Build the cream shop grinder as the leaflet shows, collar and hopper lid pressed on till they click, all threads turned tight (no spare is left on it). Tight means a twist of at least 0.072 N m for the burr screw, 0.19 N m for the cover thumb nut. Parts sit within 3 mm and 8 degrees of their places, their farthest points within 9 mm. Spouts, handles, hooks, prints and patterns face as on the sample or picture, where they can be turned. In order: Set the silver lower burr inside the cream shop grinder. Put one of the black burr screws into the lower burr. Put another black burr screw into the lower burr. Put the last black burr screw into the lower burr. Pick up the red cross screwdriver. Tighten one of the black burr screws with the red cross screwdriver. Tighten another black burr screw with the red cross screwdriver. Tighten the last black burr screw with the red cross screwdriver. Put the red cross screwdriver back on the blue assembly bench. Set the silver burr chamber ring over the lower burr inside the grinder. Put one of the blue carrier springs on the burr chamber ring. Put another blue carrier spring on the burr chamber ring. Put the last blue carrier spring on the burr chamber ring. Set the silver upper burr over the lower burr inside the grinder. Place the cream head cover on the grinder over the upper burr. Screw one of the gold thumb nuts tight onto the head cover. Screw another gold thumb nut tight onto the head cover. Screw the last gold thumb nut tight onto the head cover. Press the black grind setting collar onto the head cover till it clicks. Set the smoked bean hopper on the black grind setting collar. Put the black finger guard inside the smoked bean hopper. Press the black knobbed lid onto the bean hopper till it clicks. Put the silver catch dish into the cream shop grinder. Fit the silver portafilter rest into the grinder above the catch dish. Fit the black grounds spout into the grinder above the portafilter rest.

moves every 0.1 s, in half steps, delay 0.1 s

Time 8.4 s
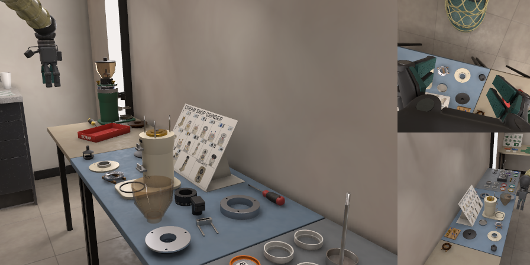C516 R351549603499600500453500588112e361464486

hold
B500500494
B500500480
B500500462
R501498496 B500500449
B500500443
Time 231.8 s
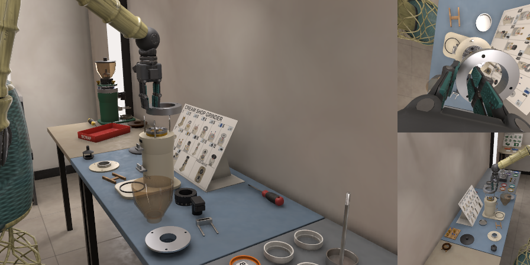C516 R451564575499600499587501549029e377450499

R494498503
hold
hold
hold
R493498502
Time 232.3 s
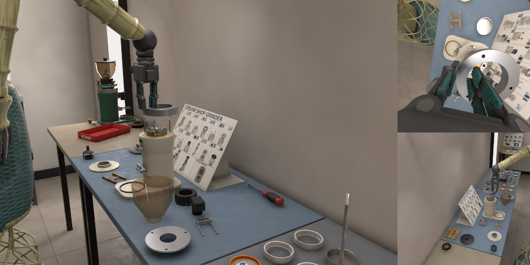C516 R449565576499600499587501550029e377449500

R485502502
R477506501
R476510500
R486508501
R494504500503502497500
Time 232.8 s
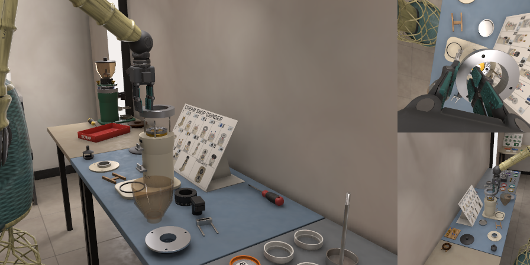C516 R445567576499600499587501550029e374449500

R499504501
R497506500501500499500
R499508501
R500510500
R500508500
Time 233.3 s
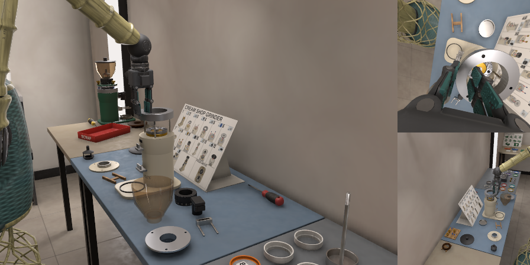C516 R444570577499600500587501549029e375449501

R500504500
hold
hold
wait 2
R499498501
R499500501
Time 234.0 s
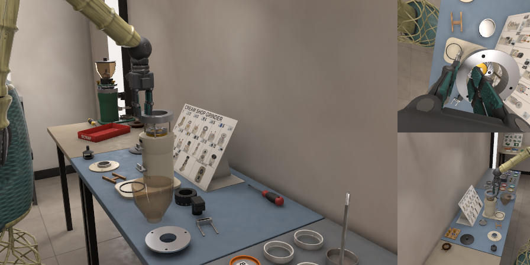C516 R444572576499600500587501549029e375449502

R499502499
R499504499
R500506500
R499504501
R499502501
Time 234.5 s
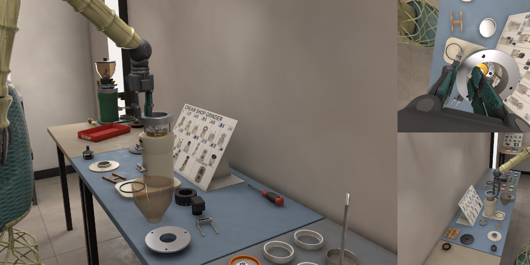C516 R444574576499600500587501549029e376449503

hold
hold
hold
R499500499e507502495
R499506499e510504498
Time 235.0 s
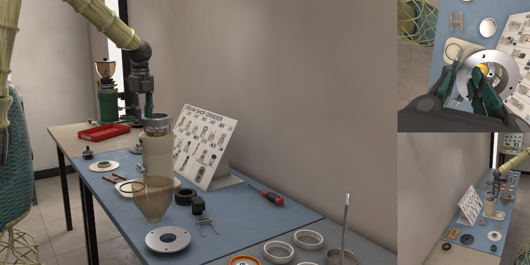C516 R444574577499600500587501549029e376450503

R500516500501498499500e509504505
R499524501e510506512
R499528501e512506514
R500528500e512508514
R499526499
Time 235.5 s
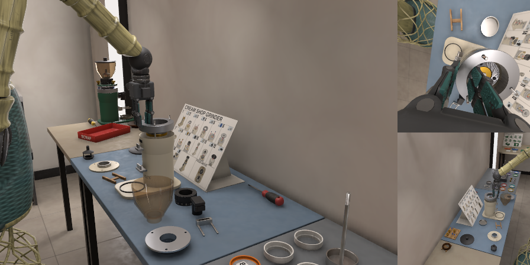C516 R444581576499600500587501550029e380451505

R499520499
R497510500
R499502501
hold
hold
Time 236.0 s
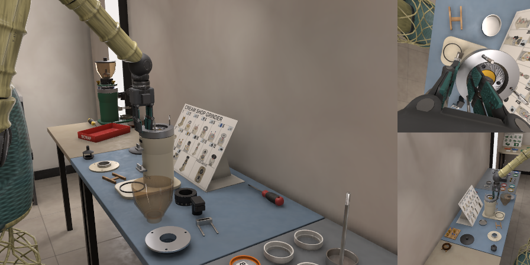C516 R444586576499600500587501550029e382452507

R500500500500500500513
hold
hold
hold
hold
hold
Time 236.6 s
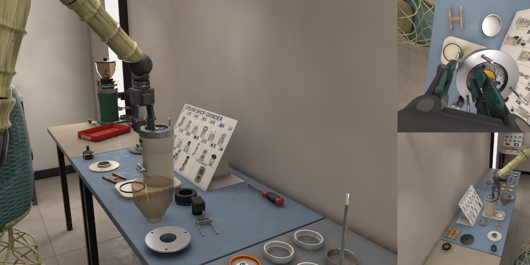C516 R444586576499600500587501550042e382452508

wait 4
R500488500
R500474500
R500452500
R499436499e475490471
R499426501e473490467
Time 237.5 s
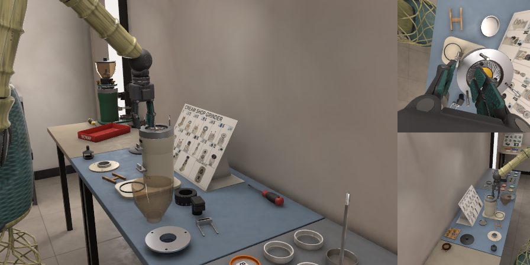C516 R444580576499600500587501550042e379451505

R500424500e484492458
R500438500e505498450
R500458500e519502455
R501480501e516502474
hold
